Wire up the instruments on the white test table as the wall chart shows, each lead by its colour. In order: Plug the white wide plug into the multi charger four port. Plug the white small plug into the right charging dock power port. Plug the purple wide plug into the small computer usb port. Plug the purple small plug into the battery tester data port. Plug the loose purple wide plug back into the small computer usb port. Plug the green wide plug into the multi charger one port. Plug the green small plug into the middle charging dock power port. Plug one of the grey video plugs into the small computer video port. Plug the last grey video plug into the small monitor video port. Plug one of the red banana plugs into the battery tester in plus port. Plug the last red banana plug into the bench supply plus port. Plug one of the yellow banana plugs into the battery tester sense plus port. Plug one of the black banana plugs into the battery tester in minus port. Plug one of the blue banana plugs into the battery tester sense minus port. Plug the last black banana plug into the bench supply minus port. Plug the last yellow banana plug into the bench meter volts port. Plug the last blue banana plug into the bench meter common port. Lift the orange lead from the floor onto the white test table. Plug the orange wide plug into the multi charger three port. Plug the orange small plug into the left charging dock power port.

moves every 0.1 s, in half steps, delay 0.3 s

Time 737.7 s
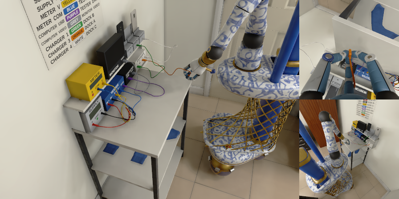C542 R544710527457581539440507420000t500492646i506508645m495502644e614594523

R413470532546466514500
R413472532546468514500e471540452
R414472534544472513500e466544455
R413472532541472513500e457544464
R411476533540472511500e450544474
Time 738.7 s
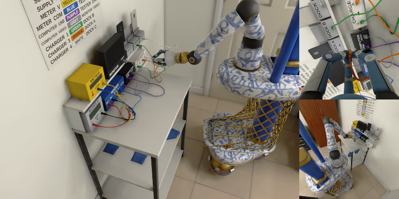C542 R494691545415526545482566427000t500492646i505508645m494501643e597611506

R439498528526476506500
R459502519517482503500
R475502513510488500500
R489502508506494501500
Rt500515492i486485489m515493490
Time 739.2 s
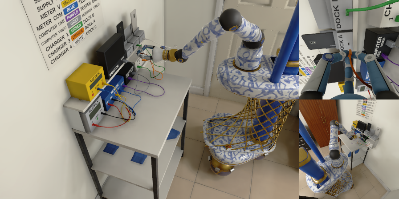C542 R474687552405508529490584446000t500492646i504508645m494501643e582622508

Rt500514492i488486490m514494491
hold
hold
R497500500507504500500
R494500499516510498500
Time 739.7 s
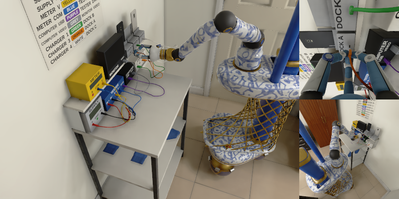C542 R470687553403506525492586450000t500492646i504508645m494501643e578624510

R493502500520512498500
R494502499520512498500t500515491i487485488m515494490
R494502502520512498500t500514492i488485490m514494491
R492502499522512499500t500515491i487484488m515494490
R493502500522512499500t500514492i488485490m514494491
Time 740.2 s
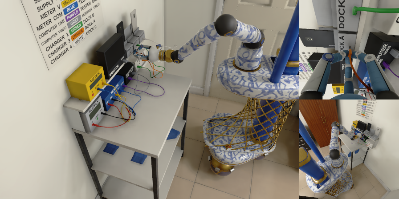C542 R469687553405504530491590458000t500492646i504508645m494501644e579627506

R494502499520512498500t500516491i487485488m515494490
R496500501513508498500t500515491i488485489m514494491
R497500500
R500500500501502502500
hold
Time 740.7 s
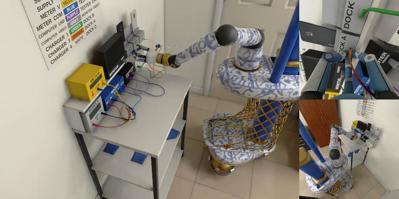C542 R468688554409499541489597477000t500492646i505508645m494501644e579636499

hold
R498502501498500501500
hold
R497502502
R495500503
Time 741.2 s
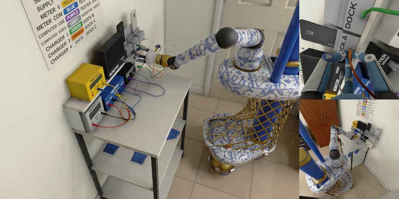C542 R467688554409498542488597480000t500492646i505508645m494501644e579637498

R494500502
R494500502
Rt500517490i486483488m516493489
Rt500519489i484482486m519492487
R497500502t500520487i482481483m521491485
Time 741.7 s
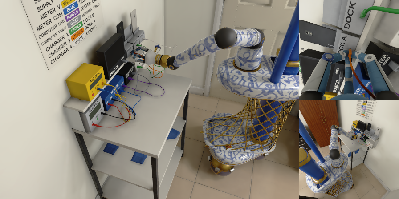C542 R466688554409497542487597479000t500492646i505508645m494501644e578638499

hold
Rt500522486i480479481m522490483
R493500505t500523484i479478479m524489481
R491500504i478478478
R487500506
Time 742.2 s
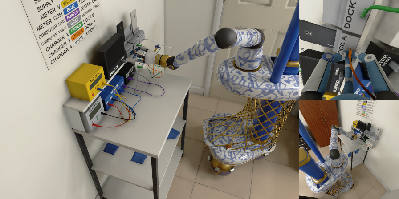C542 R466688554409497542487597479000t500492646i504508645m495501643e578638499

R486500508
R484502509e492510503
R484502509e492510503
Ri480477479m524489480e492508503
R487500509
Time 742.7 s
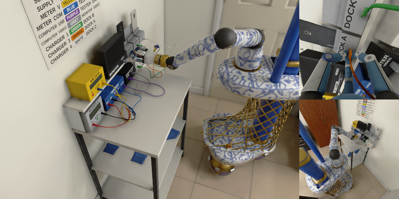C542 R465688554409497542487597479000t500493645i504509644m495501643e578639499

R491500509
hold
hold
Rt499523485i481476480m523490482
hold
